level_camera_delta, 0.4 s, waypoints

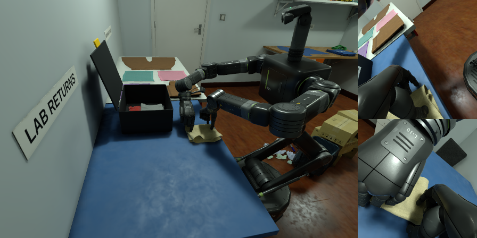R 86 556 808, 4 100 -5, 18 -6 -98, 31, tips 15 15 124, 15 78 126, 7 43 74, -10 40 66, -22 39 60. L 199 556 836, 7 100 -6, 18 -7 -98, 31, tips 15 -15 124, 15 -78 125, 6 -44 74, -10 -40 66, -21 -39 60. Base. Camera 577, 3 53 84, 100 -5 0

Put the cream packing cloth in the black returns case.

R500506500500500500501t500500500i500500500m500500500r500500499l500500499 L501505499500500500499t500500500i500499500m500500500r500500500l500500499 B500500500
